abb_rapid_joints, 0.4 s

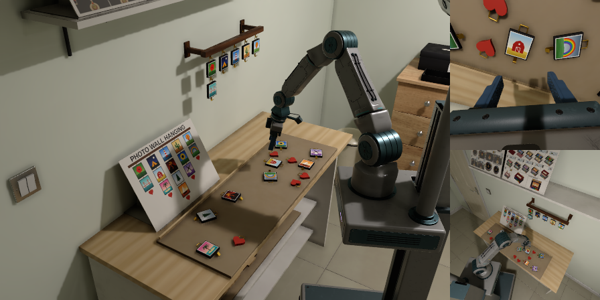R joints 59 38 15 110 -8 23 138, 429 -367 135, 19 -5 -98, -1 100 -6, 71. Torso joints 598. Base. Camera 388 1290 1061, 13 -85 -50, -99 -14 -1
MoveAbsJ [59.0,38.2,14.9,109.8,-7.9,23.4,137.8], vmax, fine, tool0;
g_MoveTo 70.8;
Set_torso [598.2];
Set_base [0.0,0.0,0.0];

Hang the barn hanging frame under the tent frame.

MoveAbsJ [48.7,48.3,1.0,103.9,-1.1,28.0,153.8], vmax, fine, tool0;
Set_base [-0.1,0.0,0.0];
